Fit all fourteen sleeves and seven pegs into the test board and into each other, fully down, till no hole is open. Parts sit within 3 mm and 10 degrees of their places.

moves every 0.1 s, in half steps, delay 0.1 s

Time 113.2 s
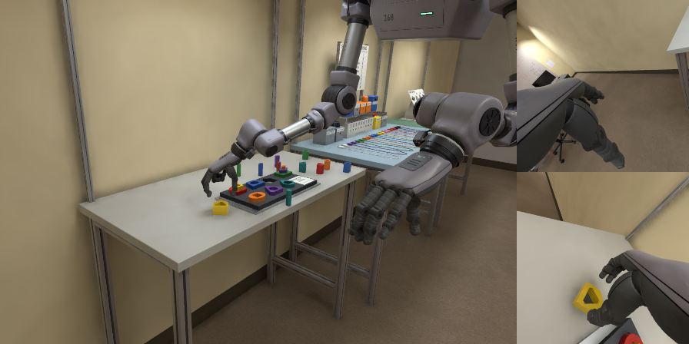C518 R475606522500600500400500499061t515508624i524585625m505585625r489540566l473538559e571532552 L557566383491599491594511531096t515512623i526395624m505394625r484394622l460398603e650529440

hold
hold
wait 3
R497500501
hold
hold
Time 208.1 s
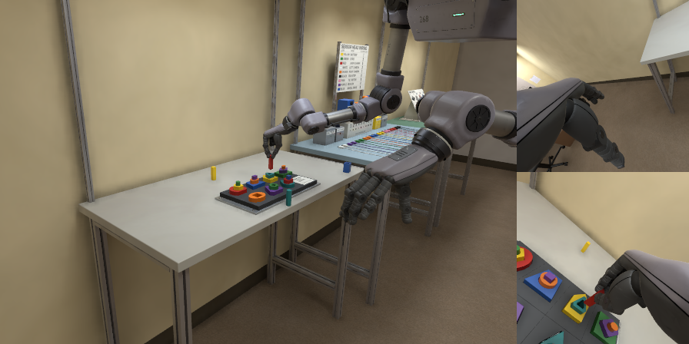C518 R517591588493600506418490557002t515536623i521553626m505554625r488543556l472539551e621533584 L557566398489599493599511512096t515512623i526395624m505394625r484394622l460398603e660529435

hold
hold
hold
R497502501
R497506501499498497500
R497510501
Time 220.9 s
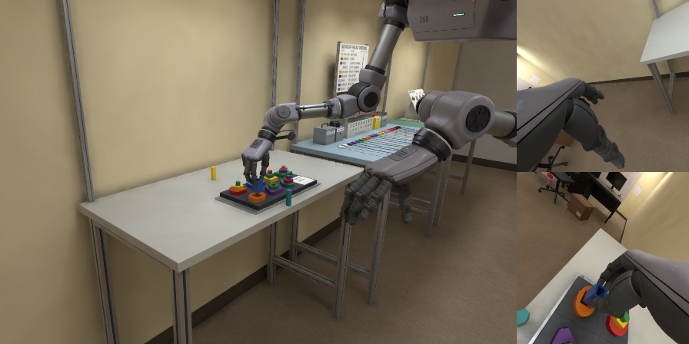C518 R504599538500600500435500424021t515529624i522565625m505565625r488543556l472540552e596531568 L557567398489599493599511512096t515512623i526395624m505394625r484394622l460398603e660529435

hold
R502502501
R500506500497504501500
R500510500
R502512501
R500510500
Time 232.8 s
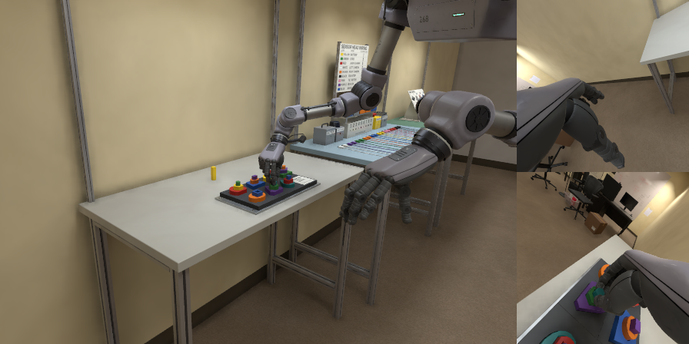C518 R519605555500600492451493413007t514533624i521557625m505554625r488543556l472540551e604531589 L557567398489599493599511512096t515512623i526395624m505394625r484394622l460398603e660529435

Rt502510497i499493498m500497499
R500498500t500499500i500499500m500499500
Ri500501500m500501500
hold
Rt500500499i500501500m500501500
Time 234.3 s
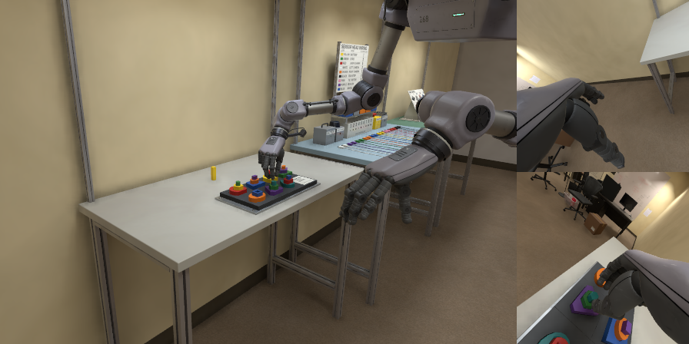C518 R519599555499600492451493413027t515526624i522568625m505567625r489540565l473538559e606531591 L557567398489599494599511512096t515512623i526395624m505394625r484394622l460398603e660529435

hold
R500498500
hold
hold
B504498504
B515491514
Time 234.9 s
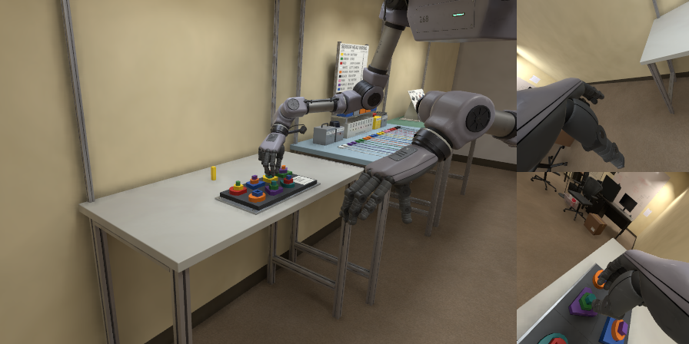C518 R519597555500600492451493413027t515526624i522568625m505567625r489540566l473538559e607531592 L557567398489599493599511512096t515512623i526395624m505394625r484394622l460398603e660529435

B529483526
B538477535
B539477536
B533481530
B519489516
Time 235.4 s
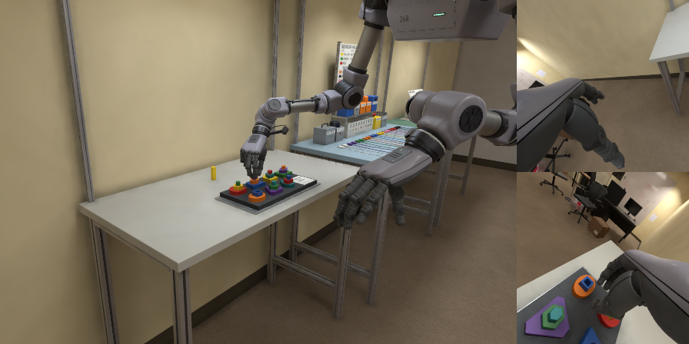C518 R501597547500600492459493409027t515526624i522568625m505567625r489540566l473538559e585531591 L553566394490599493597511521096t515512623i526395624m505394625r484394622l460398603e652529440

hold
hold
hold
hold
hold
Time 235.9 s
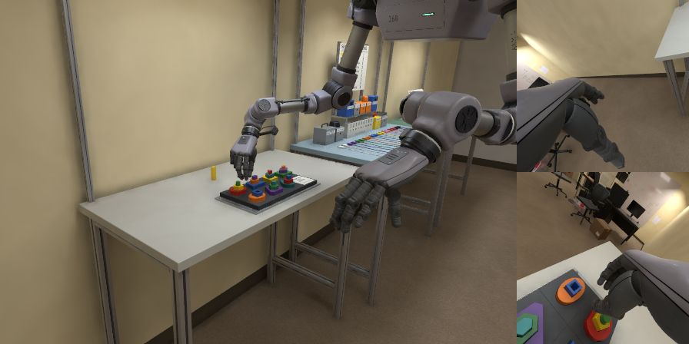C518 R495597544501600492461493408027t515526624i522568625m505567625r489540566l473538559e577531591 L551567392490599492596511524096t515512623i526395624m505394625r484394622l460398603e649529441

hold
R492500512500504500500t500497500i500503500m500503500
R482500527500510500500
R470500550500518500500
R460500565502522501500
R450500580502528501500
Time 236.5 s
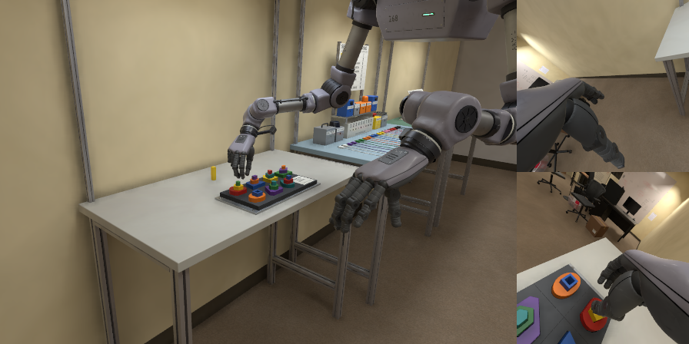C518 R492597549500600492455493411032t515523624i523571625m505570625r489540566l473538559e576529594 L551567392490599492596511524096t515512623i526395624m505394625r484394622l460398603e649529441

R443498590502532501500
R441498595502534501500
R441500595501536503500
R441500595501536503500
R441500598504536502500
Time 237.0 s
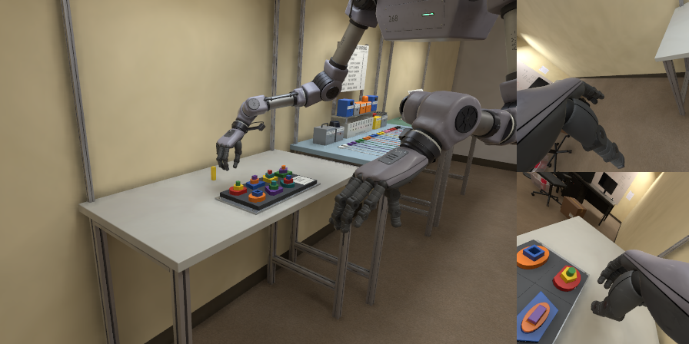C518 R478597572498600493432493427032t515523624i523571625m505570625r489540566l473538559e569524604 L551567392490599492596511524096t515512623i526395624m505394625r484394622l460398603e649529441

R439500599504536502500
R441500595501534503500
R448502581501530503500
R456506570504526502500
R472512542502516501500
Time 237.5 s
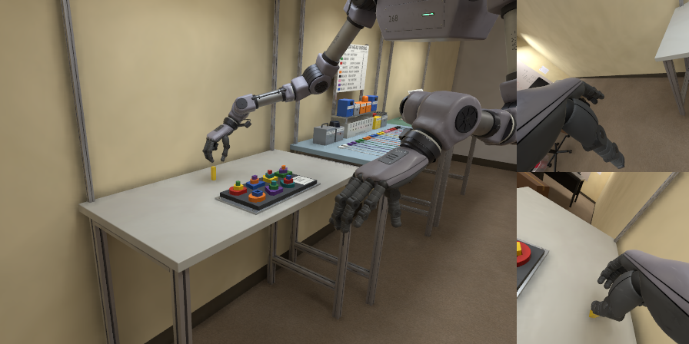C518 R463597596495600495414493450032t515523624i523571625m505570625r489540566l473538559e559518608 L551567392490599492596511524096t515512623i526395624m505394625r484394622l460398603e649529441

R486518522502508501500
R495516509
hold
hold
hold
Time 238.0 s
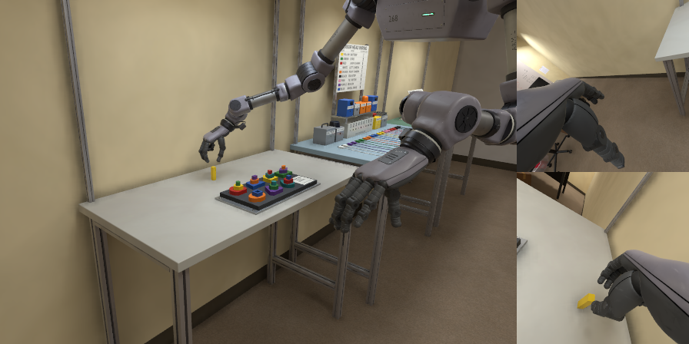C518 R459600602494600496410493457032t515523624i523571625m505570625r489540566l473538559e554516605 L551567392490599492596511524096t515512623i526395624m505394625r484394622l460398603e649529441

R501504498
R501510498
R500518500
R500522500
R500524500
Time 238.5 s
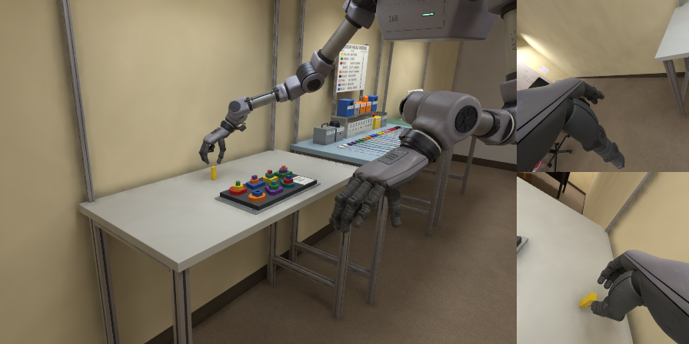C518 R459602602494600497410493457032t515523624i523571625m505570625r489540566l473538559e553517604 L551567392490599492596511524096t515512623i526395624m505394625r484394622l460398603e649529441

R502524501
R500520500
R500512500
R500506500
R500502500
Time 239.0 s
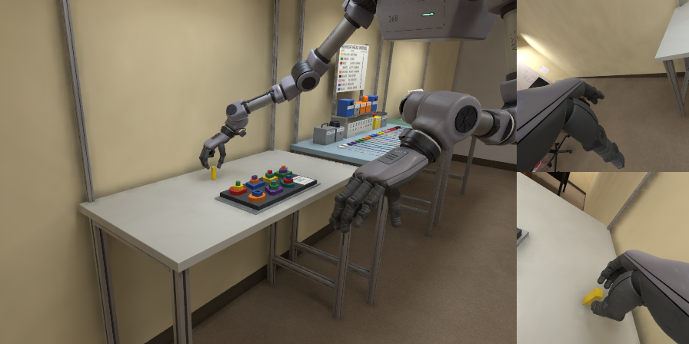C518 R459607602494600497410493457032t515523624i523571625m505570625r489540566l473538559e548515600 L551567392490599492596511524096t515512623i526395624m505394625r484394622l460398603e649529441

hold
hold
Rt500504500i500498500m500497500
Rt500505500i500496500m500495500
Rt500505500m500495500
Rt500504500i500496500m500495500
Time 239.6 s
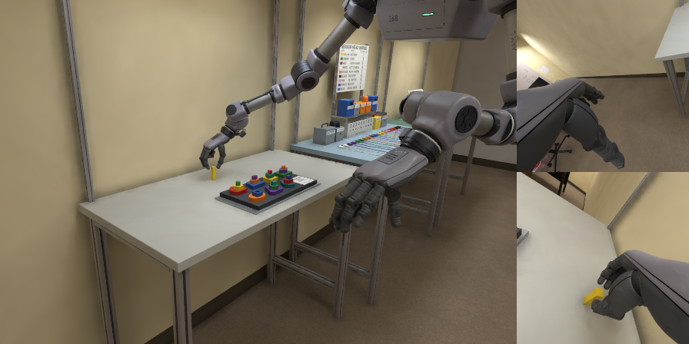C518 R459607602494600497410493457027t515526624i522569625m505568625r489540566l473538559e547515600 L551567392490599492596511524096t515512623i526395624m505394625r484394622l460398603e649529441

Rt500504500i500496500m500495500
Rt500504500i500496500m500495500
Rt500504500i500496500m500495500
Rt500504500i500496500m500495500
Rt500504500i500496500m500495500
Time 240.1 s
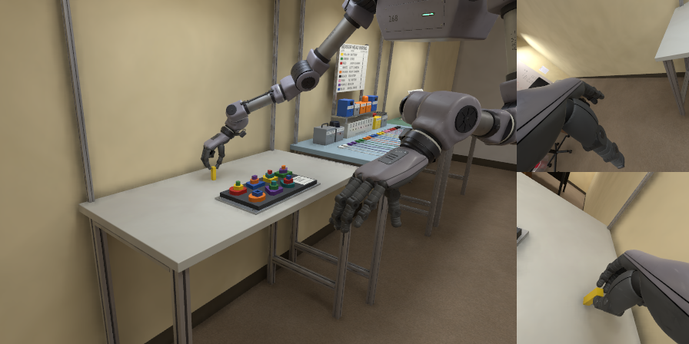C518 R459607602494600497410493457014t515532624i522563625m505560625r489540566l473538559e547515600 L551567392490599492596511524096t515512623i526395624m505394625r484394622l460398603e649529441

Rt500504500i500496500m500495500
Rt500499500i500501500m500495500
Rt501505498i500498499m500498499
Rt502516494i499492497m500495496r500500498l500500498
Rt502521492i499489496m500493495r500500497
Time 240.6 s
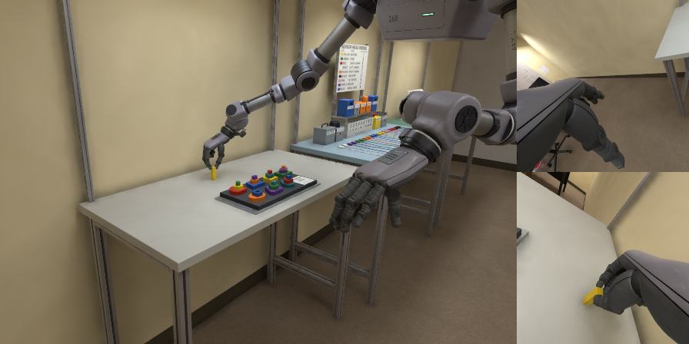C518 R459607602494600497410493457008t515534624i522561625m505553625r489540566l473538559e548515600 L551567392490599492596511524096t515512623i526395624m505394625r484394622l460398603e649529441

R500492500t502518493r500500497l500500497
R500476500t502517494i499488496m500496498r500500497
R506454492i499487496r500500497l500500498
R515434479t503518494r500500497l500500498
R531430455t503519492i499485494m500495498r500500497l500500498
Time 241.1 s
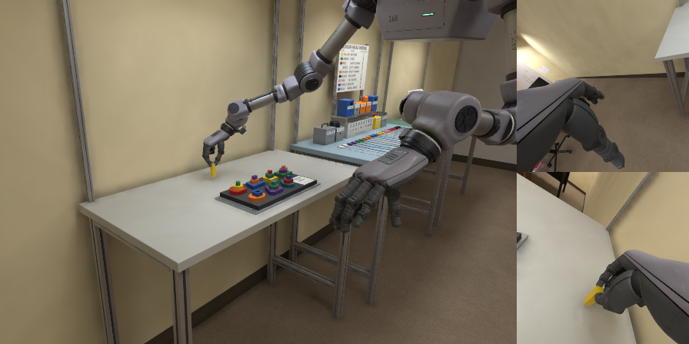C518 R459602602494600497410493457002t515538623i522561625m505550623r489540562l473538556e553517604 L551567392490599492596511524096t515512623i526395624m505394625r484394622l460398603e649529441

R549434430497498501500t503521491i499483494r500501497l500501498
R565454407495496502500t504523490i499482493m500493497l500501498
R572474397t504524490i498481493r500501498l500501498
R576488393495498502500r500501498l500501498
R576496393496496500500t504524489
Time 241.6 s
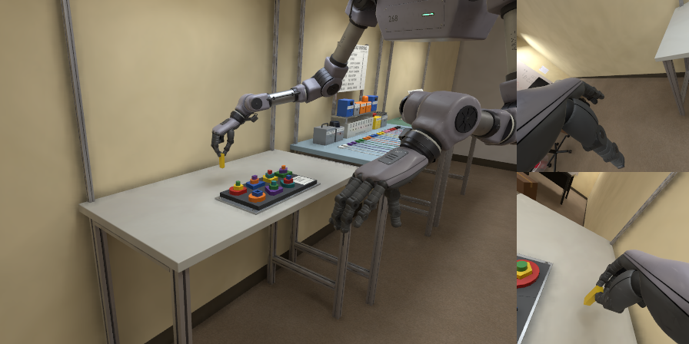C518 R472589584493600496411492456001t515539623i522561626m505549623r488541557l473539553e573522611 L551567392490599492596511524096t515512623i526395624m505394625r484394622l460398603e649529441

R575502397497496501500
R573500396497496501500
R576502395496496500500
R573500396496496500500i498479492m500495498r500501500l500501499
R570502401
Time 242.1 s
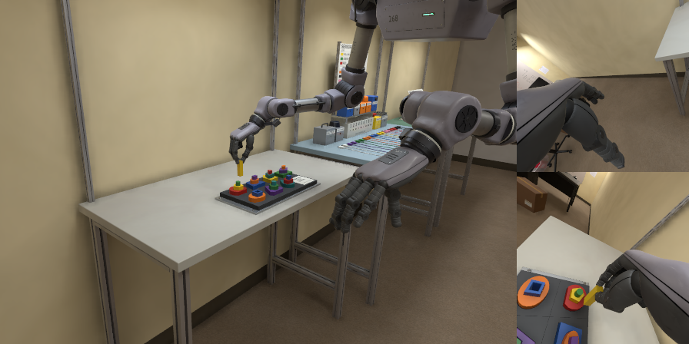C518 R491588557492599493412490453001t515540623i522562626m505549623r488542556l472540551e592531596 L551567392490599492596511524096t515512623i526395624m505394625r484394622l460398603e649529441

R558504415497498501500
R543512441
R524520465
R510520485
R503510495
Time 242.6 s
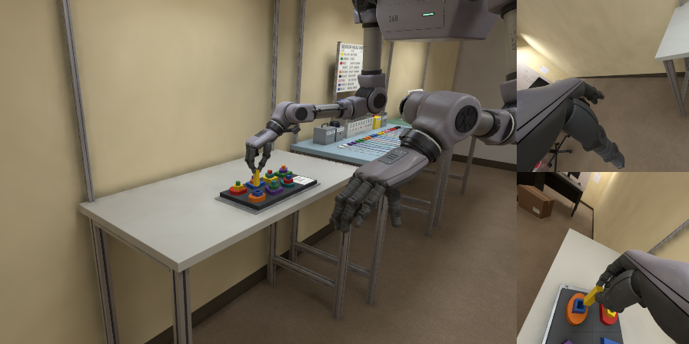C518 R504590538492599491413488452001t515539623i522561626m505549624r488543556l472541550e606533577 L551567392490599492596511524096t515512623i526395624m505394625r484394622l460398603e649529441

hold
hold
hold
R501502503497498501500
R501506507493494501500
R502508510493492501500i498479491m500496499
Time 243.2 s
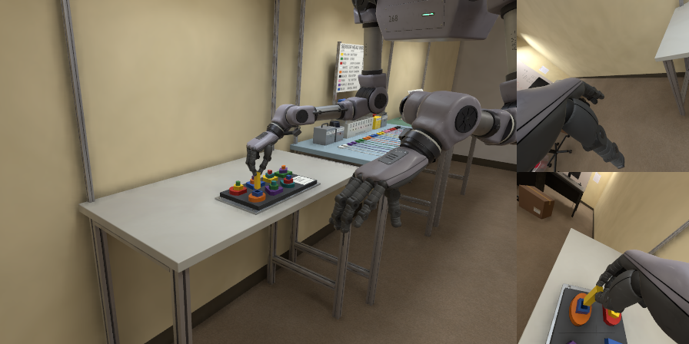C518 R505592538492599490413488452001t515539623i522561626m505549624r488543556l472541550e606533576 L551567392490599492596511524096t515512623i526395624m505394625r484394622l460398603e649529441

R501510507
R502512501
R501512498
R500512500
R500510500
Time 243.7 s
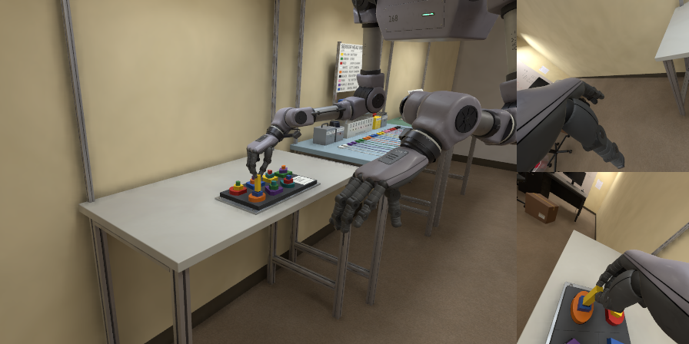C518 R505594539492599487415486449001t515539623i522561626m505549624r488543556l472541550e605533580 L551567392490599492596511524096t515512623i526395624m505394625r484394622l460398603e649529441

R500510500
R500512500
R500512500
R500512500
R501512498
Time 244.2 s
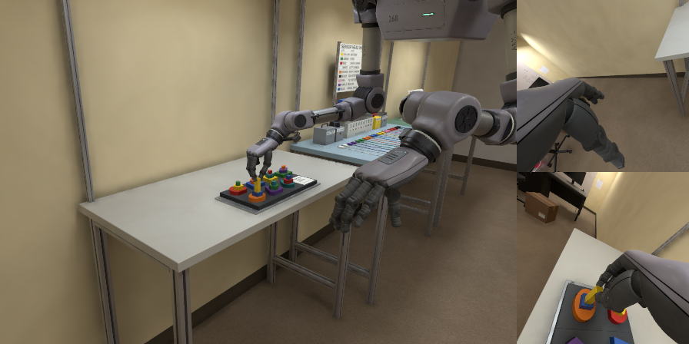C518 R505597539492599487415486449001t515539623i522561626m505549624r488543556l472541550e604533579 L551567392490599492596511524096t515512623i526395624m505394625r484394622l460398603e649529441

R500512500i498478490m500497498
R500510500
R500510500
R501512498
R500512500
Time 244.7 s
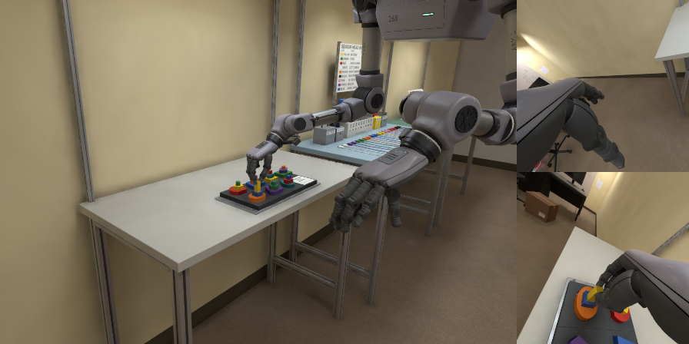C518 R505600539492599487415486449001t515539623i522561626m505549624r488543556l472541550e604534579 L551567392490599492596511524096t515512623i526395624m505394625r484394622l460398603e649529441

R500510500m500498499
R500512500
R500512500
R500512500
R500510500
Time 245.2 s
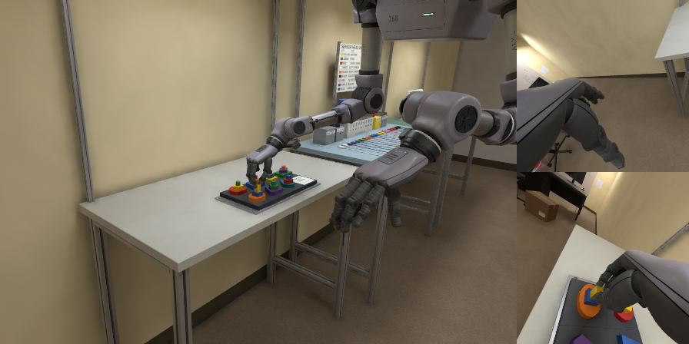C518 R505603539492599487415486449001t515539623i522561626m505549624r488543556l472541550e603534578 L551567392490599492596511524096t515512623i526395624m505394625r484394622l460398603e649529441

R500512500
R500510500
hold
hold
Rt504520492i498481492m500499500
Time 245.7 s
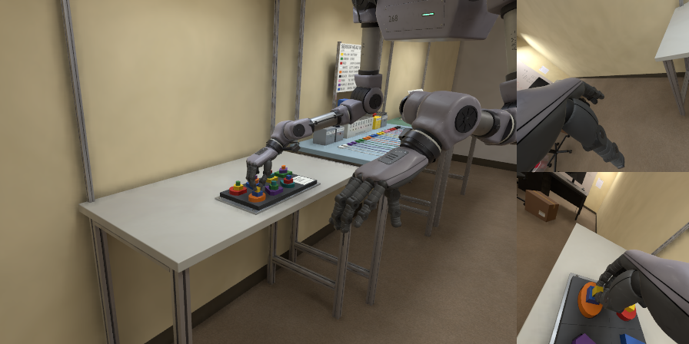C518 R505606539491599487415486449001t515539623i522561626m505549624r488543556l472541550e602534578 L551567392490599492596511524096t515512623i526395624m505394625r484394622l460398603e649529441

R500498500t502509497i499492497
Rt500499500i500501500m500500499
Rm500501500
R500500500
Rt500500499i500500499m500502501
